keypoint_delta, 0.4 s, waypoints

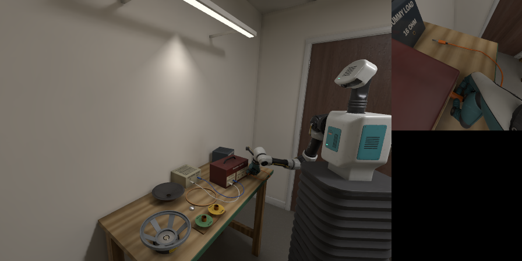R 393 620 1247, -54 84 -2, 60 41 69, 1, tips 17 35 105, 18 58 108, 7 45 63, -10 43 56, -22 41 51. Base. Camera 646, 0 22 98, 100 0 0

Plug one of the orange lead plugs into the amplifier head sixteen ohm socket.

R500500500495497491508506507t499491502i499509499m500499505r500500503l500499502 B499500500
